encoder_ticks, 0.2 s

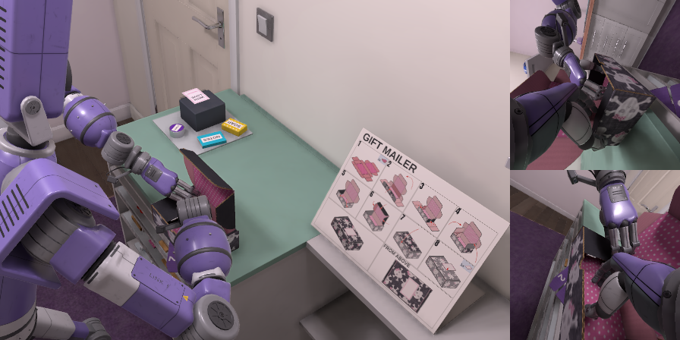R joints 65 43 -66 122 46 -59 3, 394 -25 818, 7 -2 -100, 40 91 1, 46, tips 15 17 124, 21 77 126, 4 77 126, -13 78 122. L joints 96 63 -109 128 -8 -21 26, 433 86 860, 66 -12 -74, -1 99 -17, 50, tips 15 -14 124, 20 -79 126, 4 -80 125, -13 -80 121. Torso joints 424. Base. Camera -14 -875 1817, 45 63 -64, 82 -57 1
2782,2533,1302,3435,2574,1379,2078,46,15,17,124,21,77,126,4,77,126,-13,78,122,3140,2763,805,3510,1961,1811,2347,50,15,-14,124,20,-79,126,4,-80,125,-13,-80,121,424,0,0,2048

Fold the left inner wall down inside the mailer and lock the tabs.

2773,2533,1294,3420,2565,1387,2072,50,16,13,125,21,78,126,4,78,126,-13,77,122,3151,2718,774,3531,1956,1680,2282,50,15,-14,124,21,-78,125,4,-80,125,-13,-80,121,423,0,0,2048
